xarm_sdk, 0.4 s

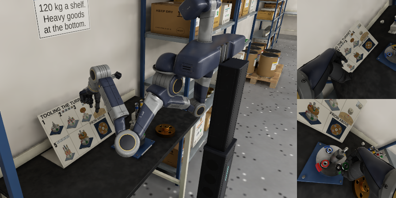R 330 52 125, -1 0 -100, 98 -21 -1, 14, tips 15 26 124, 15 65 125, 7 45 63, -10 42 56, -22 41 51. L 405 331 342, 0 0 -100, -97 26 0, 24, tips 15 -19 125, 15 -74 125, 6 -43 74, -10 -40 66, -21 -39 60. Base. Camera -391 1029 892, 51 -74 -44, -81 -58 2
right.set_servo_cartesian([330.1, 51.8, 124.6, -179.3, -0.1, 78.1])
right.set_gripper_position(120)
right.move_thumb(15.0, 26.2, 124.1)
right.move_index(15.5, 64.9, 125.2)
right.move_middle(6.6, 44.7, 63.0)
right.move_ring(-10.3, 42.0, 55.8)
right.move_little(-21.8, 41.2, 51.0)
left.set_servo_cartesian([405.2, 330.6, 341.5, 179.9, -0.1, -105.0])
left.set_gripper_position(214)
left.move_thumb(15.1, -19.4, 124.6)
left.move_index(15.1, -73.9, 125.1)
left.move_middle(6.1, -43.3, 74.2)
left.move_ring(-10.0, -40.2, 65.8)
left.move_little(-21.0, -39.2, 59.6)
base.move(0.0, 0.0, 0.0)

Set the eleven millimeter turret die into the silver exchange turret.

right.set_servo_cartesian([335.2, 54.7, 99.9, -179.7, -0.1, 75.0])
right.set_gripper_position(1)
right.move_thumb(16.1, 41.7, 120.0)
right.move_index(17.4, 50.9, 121.3)
right.move_middle(6.6, 44.7, 62.9)
right.move_ring(-10.0, 41.9, 56.4)
right.move_little(-21.3, 41.2, 50.9)
left.set_servo_cartesian([405.0, 331.3, 341.4, 180.0, -0.2, -105.1])
left.move_thumb(15.2, -18.8, 124.5)
left.move_index(15.1, -73.6, 125.0)
left.move_middle(5.7, -43.7, 73.5)
left.move_ring(-10.1, -40.2, 65.9)
left.move_little(-20.7, -39.2, 59.7)
